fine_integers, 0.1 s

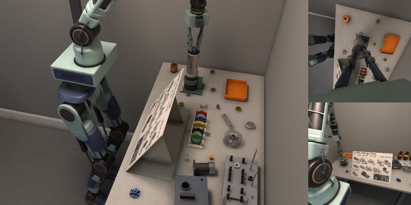R 476 238 265, 0 1 -100, 87 49 0, 26. Base. Camera 697 -1123 1109, -22 71 -66, 95 30 0
47640,23797,26461,-15791,-27086,-104,2634,0,0,0

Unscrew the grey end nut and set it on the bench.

47641,23800,26461,-8522,-30265,-130,115,12,16,0
